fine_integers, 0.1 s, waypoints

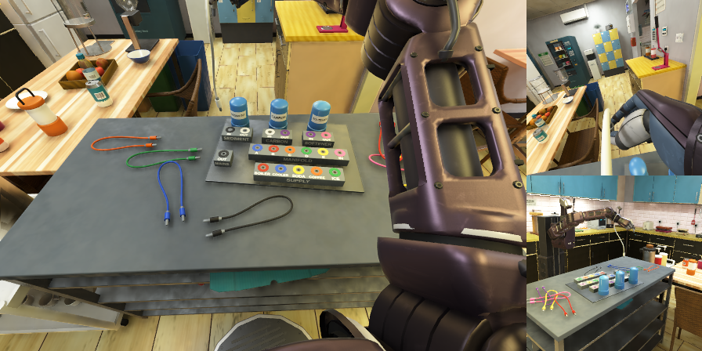R 736 -132 404, 52 62 -59, 76 -65 0, 3, tips 13 28 104, 13 50 106, 6 38 53, -9 36 47, -18 35 42. Base. Head -20 50. Camera 124 -28 510, 61 -22 -77, -34 -94 0
73555,-13226,40448,-22718,-10492,-11537,271,1263,2848,10437,1305,4984,10572,563,3774,5285,-855,3601,4675,-1836,3524,4246,0,0,0,-3447,8698

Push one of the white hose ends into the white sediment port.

73510,-13152,38141,-22565,-10588,-11533,0,1472,4260,9944,1515,3620,10066,555,3781,5288,-808,3480,4801,-1779,3452,4308,9,82,-3,-3447,8698
